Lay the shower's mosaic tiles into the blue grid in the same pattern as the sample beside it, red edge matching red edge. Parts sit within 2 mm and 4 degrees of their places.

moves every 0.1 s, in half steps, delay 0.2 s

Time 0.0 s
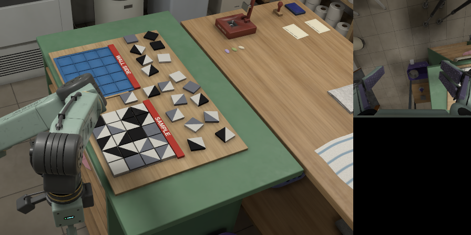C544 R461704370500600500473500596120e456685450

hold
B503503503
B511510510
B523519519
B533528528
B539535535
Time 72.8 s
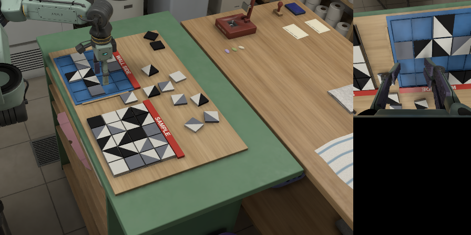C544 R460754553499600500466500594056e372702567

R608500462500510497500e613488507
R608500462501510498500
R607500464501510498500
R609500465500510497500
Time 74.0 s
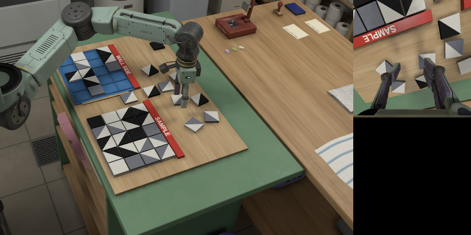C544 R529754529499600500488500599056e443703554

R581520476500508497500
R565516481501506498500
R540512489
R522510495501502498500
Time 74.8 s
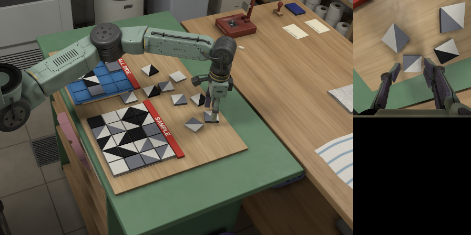C544 R550759523499600500495500600056e462708539

hold
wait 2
R500512500
R498522499
R497522500
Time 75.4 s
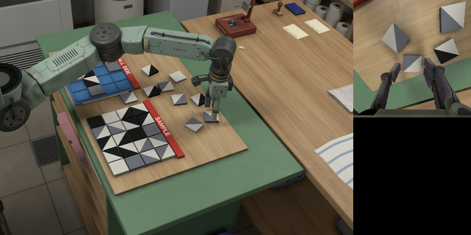C544 R550760522500600500495500600056e462708539

R499514502
hold
hold
R500500500500500500488
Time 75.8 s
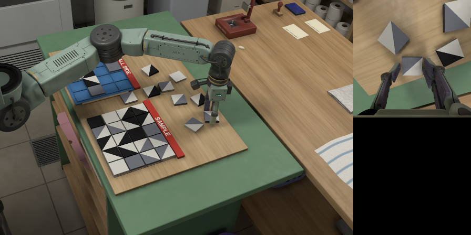C544 R550763523500600500495500600056e461710540

hold
hold
hold
R500500500500500500494
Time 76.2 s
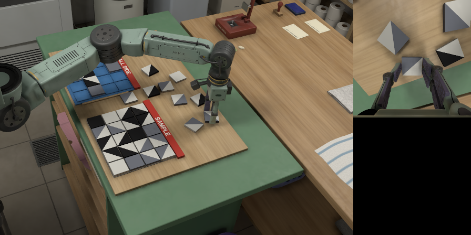C544 R550763523500600500495500600048e461710540

hold
R500498500
R500486500
R497472500
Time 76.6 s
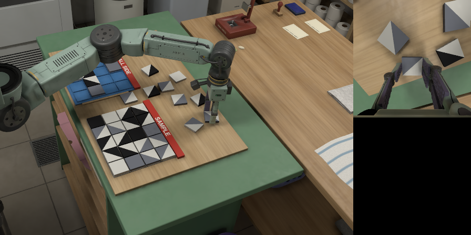C544 R550763523500600500495500600047e461710540

R485466503
R467468512500496500500e470474524
R444474521500492500500
R423482528500490500500
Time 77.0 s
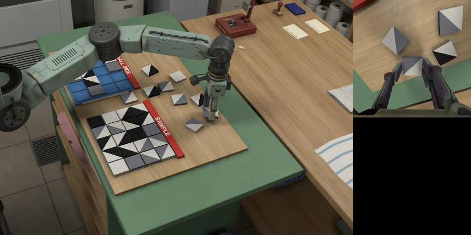C544 R546757524500600500494500600047e458706542

R404490532500488500500
R393492536499486502500e402484567
R389496538499486502500e397484560
R392500538499486502500e397488550
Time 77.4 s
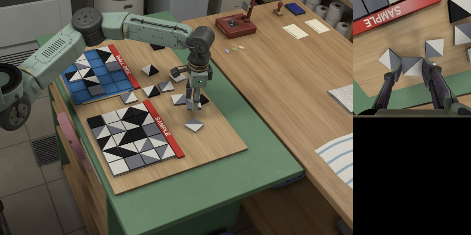C544 R527754530501600501485499599047e441702556

R389500538499486502500e394492545
R392498538497486503500e396494536
R389500538497484503500e391496530
R387502540499484502500e386498523
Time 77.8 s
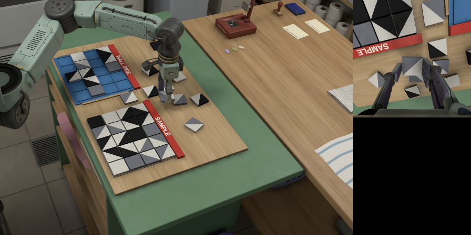C544 R505754538501600500475500597047e418700565

R392500538499486502500e388500514
R390500537500486503500e386500507
R394506535500488503500e391506501
R403512534499488502500e397512496
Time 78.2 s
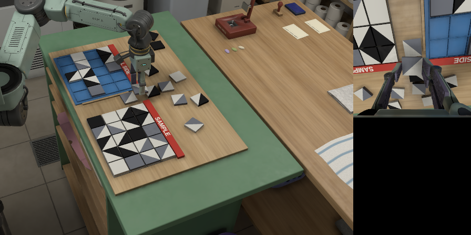C544 R481754546501600500465500594047e394700569

R418516531499490502500e413514493
R438516522499492502500e434512492
R460512514502494501500
R478508508
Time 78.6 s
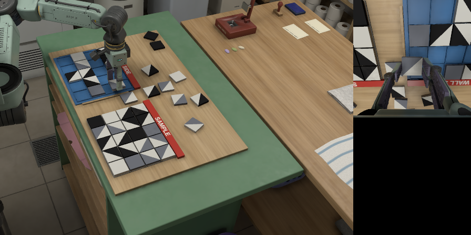C544 R464757552500600500458501591047e375702568

hold
hold
R500500500
hold
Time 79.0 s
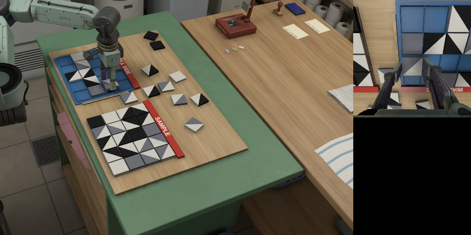C544 R461758553500600500457500590047e372703567

hold
R500508500
R500516500
R499518502
R499514502
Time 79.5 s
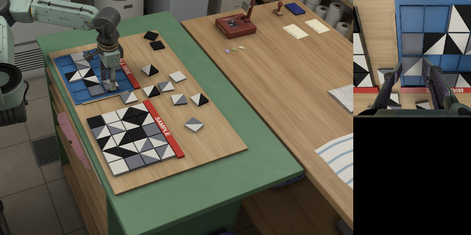C544 R461760553500600500457500590047e372704567

hold
R500504500500498500510
R500502500500498500509
hold
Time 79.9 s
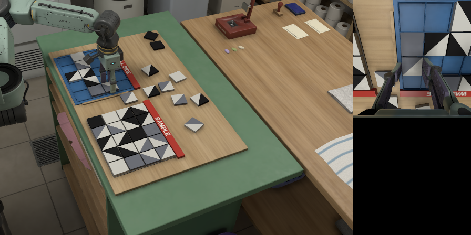C544 R461762553500600500456500590048e371705568

hold
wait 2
R500498500
R500488500
R503478500
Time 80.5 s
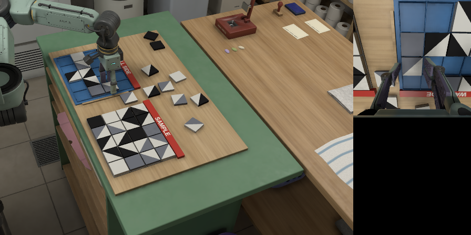C544 R461762553500600500456500590056e371705568

R514472501500502500500
R530472504
R552478506500504500500e552486506
R573484508500506500500e572484507
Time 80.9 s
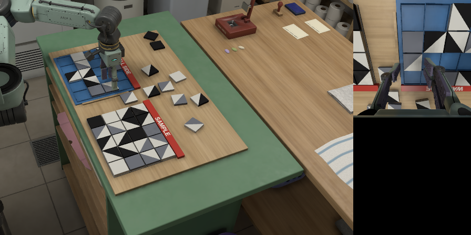C544 R464756554500600500457500590056e375703568

R588492510500506500500e589492508
R599496511500508500500e596498506
R601500513500508500500e597504502
R599504511501506498500e593506496
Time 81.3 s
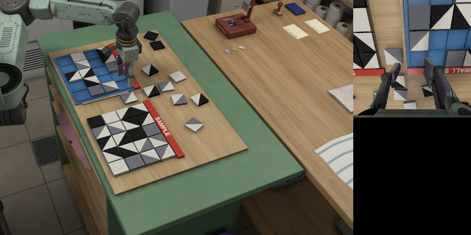C544 R481754556499600500461500592056e393701569

R596512512501506498500e590510494
R592518511501506498500e586514490
R578520509501506498500e570518490
R558518508e552514491
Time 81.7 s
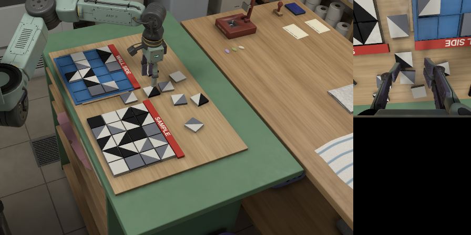C544 R501756558499600499465500594056e412703568

R536512506500502497500e531508494
R520510504500502497500
R509506502
hold
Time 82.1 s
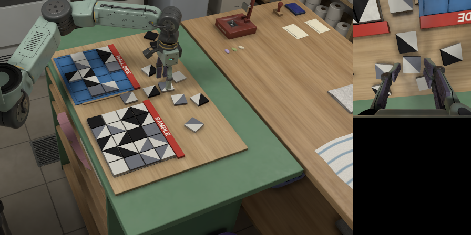C544 R510759559500600499467501595056e421705566

hold
R500500500
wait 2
R500510500
R500520500
R500520500
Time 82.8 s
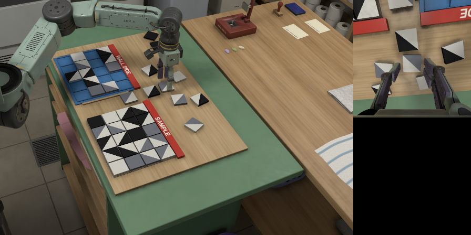C544 R511759559500600500468500595056e421706566

R500512500
R500506500
hold
hold
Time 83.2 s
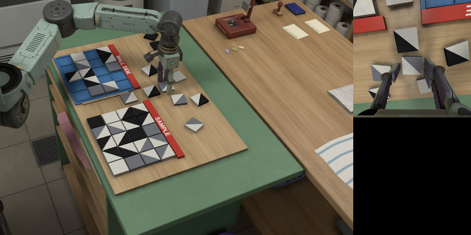C544 R511763559500600500468500595056e421707567

R500500500500500500488
hold
hold
hold
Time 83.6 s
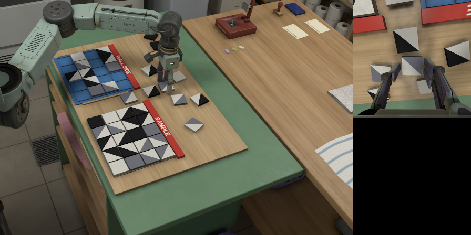C544 R511763559500600500468500595054e421707567

R500500500500500500494
hold
R500498500
R500486500
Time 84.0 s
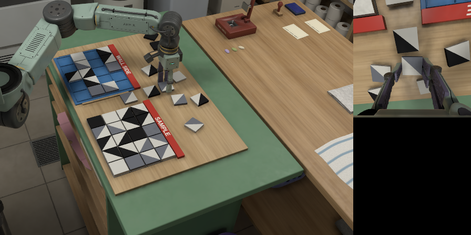C544 R511763559500600500468500595047e421707567

R497472500
R486466499
R470466499502498501500
R449474499500494500500e451478506
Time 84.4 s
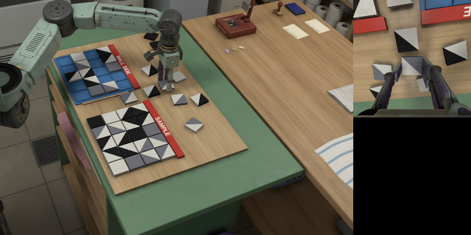C544 R510759559500600500468500595047e420706567

R430482500500492500500e433480510
R412490500499492502500e416486511
R406494498499492502500e411494510
R408504499499492502500e408502508
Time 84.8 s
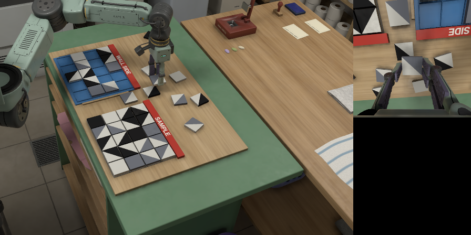C544 R498754559501600501464500593047e406702569

R413512499499492502500e415502503
R427518497499494502500e429502499
R444516499499494502500
R464512499
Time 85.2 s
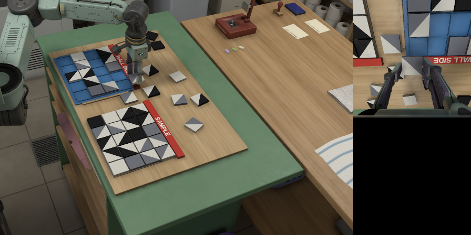C544 R479756559501600500458500591047e388702569

R479508501
R492504501
hold
hold
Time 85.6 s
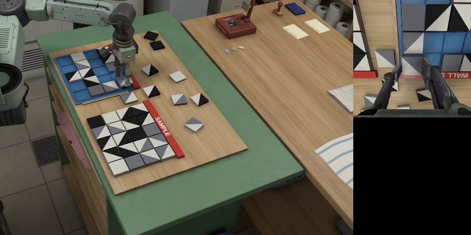C544 R472758559500600500456500590047e383703569

R500500500
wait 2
R500510500
R500518500500498500500
R500516500
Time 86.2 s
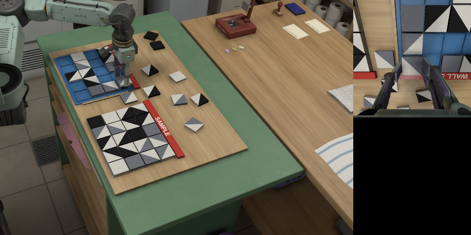C544 R472759559500600500456500590047e383703569

R500512500
R500508500
R500506500500500500510
R500502500500500500509
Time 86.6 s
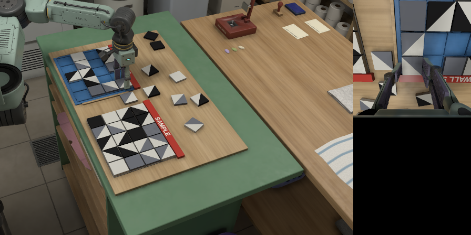C544 R472762559500600500456500590047e383705570

hold
hold
hold
hold
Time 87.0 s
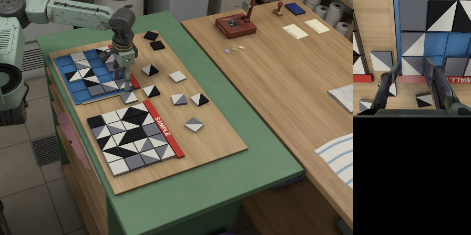C544 R472762559500600500456500590056e383705570

R500498500
R500488500
R502476501
R513470503
R529472508500498500500
R553478515500496500500e550484499
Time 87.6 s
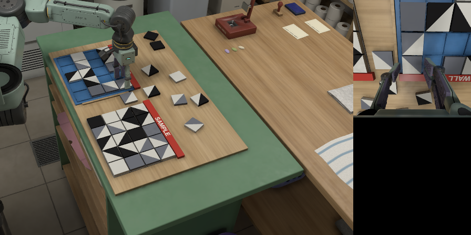C544 R473759559500600500456500590056e384703569

R572484523500494500500e568486499
R588492528500492500500e584494499
R597496530500490500500e593504496
R600502530501490498500e596506490
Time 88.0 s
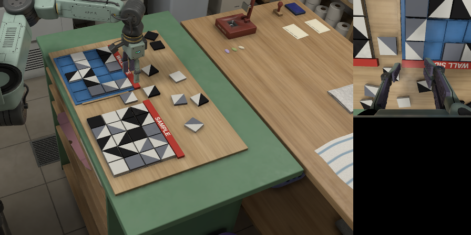C544 R485754563500600499453500588056e398701569

R597506530501492498500e595506485
R592512529501492498500
R589516526501492498500
R576520524503494500500
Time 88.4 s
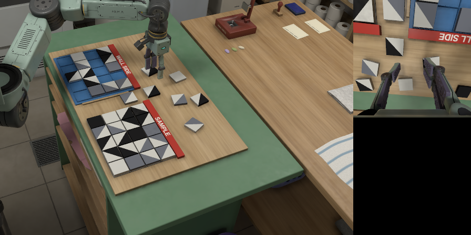C544 R505755569499600499447501585056e418703566

R557518518503494500500
R537514512503496497500
R522510508
hold
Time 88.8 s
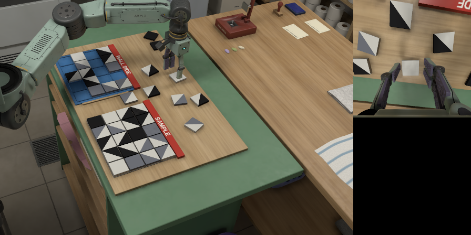C544 R520758573499600499443500582056e432707562

R502502501
hold
hold
hold
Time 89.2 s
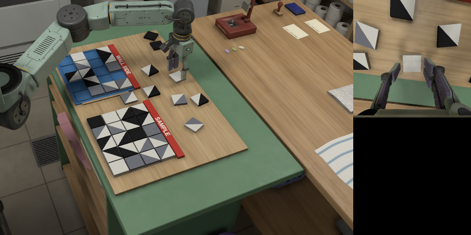C544 R521759574500600500443500582056e432707562

R500510500
R501520498e499504502
R500522500e499502502
R500514500
hold
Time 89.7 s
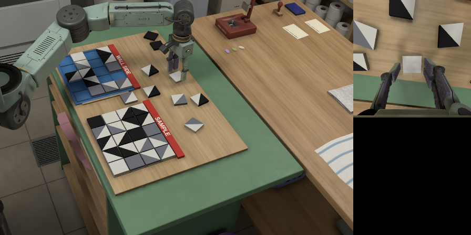C544 R522762574500600500443500582056e432708562

hold
R500500500500500500488
hold
hold
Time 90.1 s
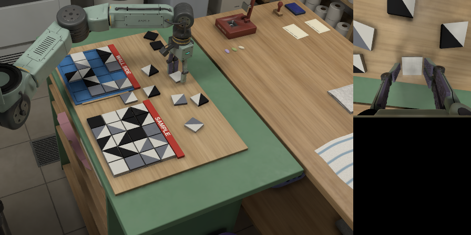C544 R522763574500600500443500582056e432708563

hold
R500500500500500500494
hold
R500498500
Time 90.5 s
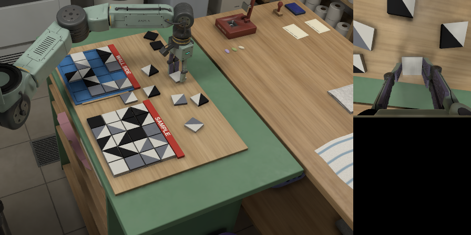C544 R521763574500600500443500582047e432708563

R500486500
R498474499
R487466494
R469466488
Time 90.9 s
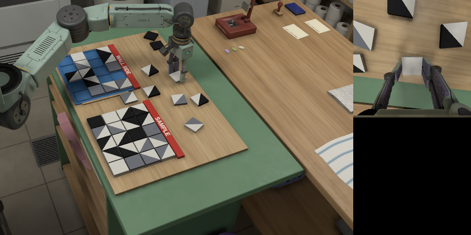C544 R521761574500600500443500582047e432707562

R444474480499502502500
R425482472499504502500e423478522
R408490467499506502500e407478522
R401492463499506502500e402484518
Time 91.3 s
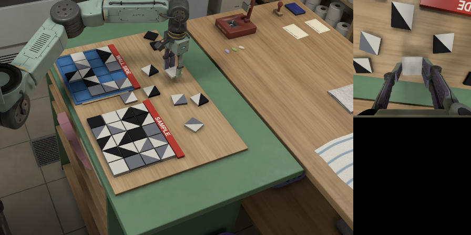C544 R513755570500600500444500583047e421703566

R398498461499506502500e401488514
R396498459499506502500e402492510
R396500459e404496504
R395500461496504502500e400498499
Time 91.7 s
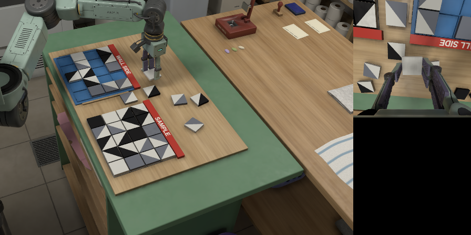C544 R493754563501600501448499585047e400700569

R397500462497506503500e404500494
R395500461499506502500e404500488
R396502459499506502500e403504483
R396502459499506502500e400506477
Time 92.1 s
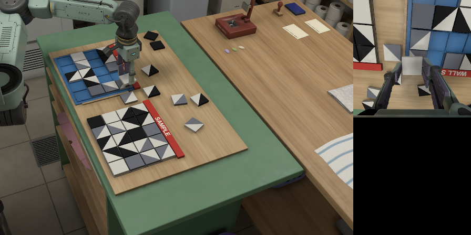C544 R471754554500600501451500587047e379700568

R402506462499506502500e407514475
R407512465e412518472
R423516471497504503500e428518475
R441516478e442518479
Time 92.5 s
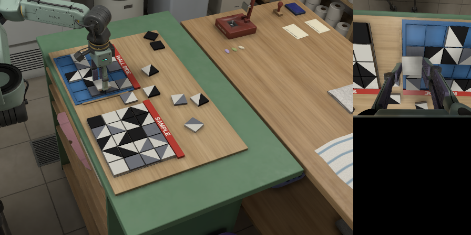C544 R450755546501600501454499589047e358702562

R462512487499502502500e463514485
R478508492e476510491
R491504495e493504496
R498502499e496500499
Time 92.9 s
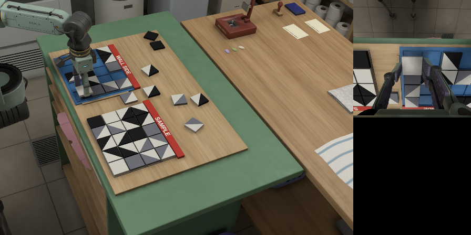C544 R438758542500600500456500590047e349705559

hold
hold
hold
R500508500
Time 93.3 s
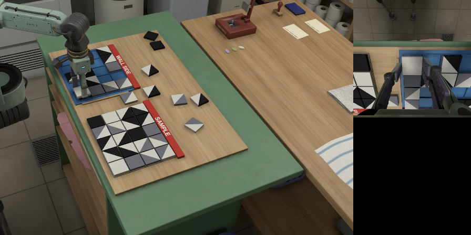C544 R438758542500600500456500590047e349705558

R502516501500502500500
R502516501
R500512500
hold
R500504500500500500510
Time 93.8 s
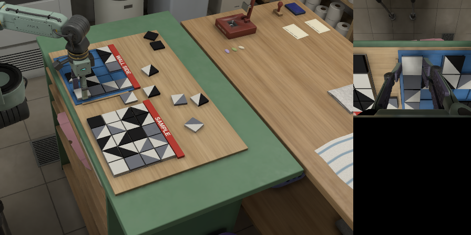C544 R438761542500600500457500590047e349707559

R500502500500500500509
hold
hold
hold
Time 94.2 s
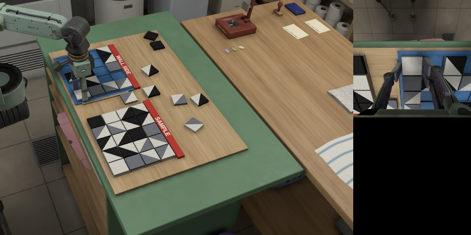C544 R438762542500600500457500590055e349707559

hold
R500498500
R500488500
R503478500
R515472497500504500500
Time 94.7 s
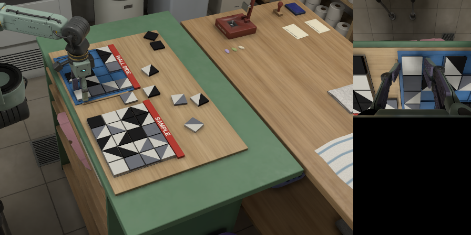C544 R438761542500600500457500590056e349707559

R530474491500510500500
R555480483500518500500
R576486477500526500500e590478532
R594492471500532500500e610476533
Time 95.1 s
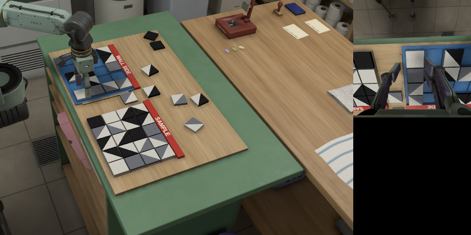C544 R444755540500600500463500593056e357704562

R601496469498534499500
R603498468498534499500
R605500467500534500500
R603500468501534498500e617496505
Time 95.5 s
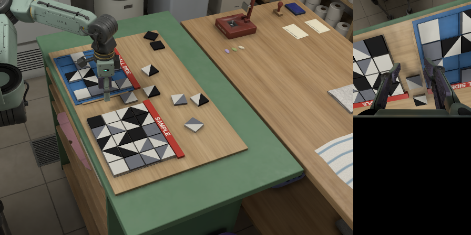C544 R465754534500600499487501599056e382701568

R605500467501536498500e616498497
R603500468500536497500e610502489
R606500468500536497500
R605500469501534498500
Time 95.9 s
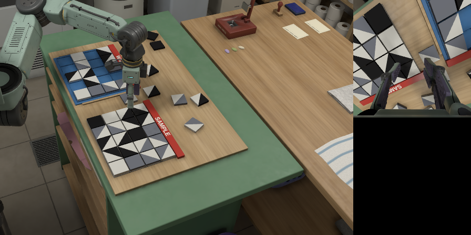C544 R487754527499600500513500599056e408700568

R606500468501536498500
R603504468500534497500e595510466
R605506469500536497500e595512459
R601510471501534498500e588514456
